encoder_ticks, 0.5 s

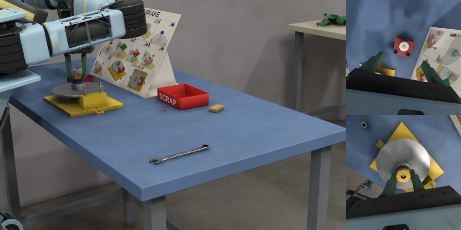R joints 126 6 -90 108 -83 89 -135, 367 51 93, 1 0 -100, 83 -55 1, 36. L joints 125 56 -84 112 97 -99 -33, 469 273 133, 0 1 -100, 100 0 0, 103. Torso joints 381. Base. Camera -326 -1636 533, 50 81 -31, 84 -54 -2
3484,2112,1026,3272,1104,3059,516,36,3475,2680,1089,3324,3154,918,1678,103,381,0,0,2048

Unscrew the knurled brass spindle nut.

3471,2114,1035,3274,1092,3063,173,26,3473,2681,1088,3324,3153,920,1677,103,382,0,0,2048
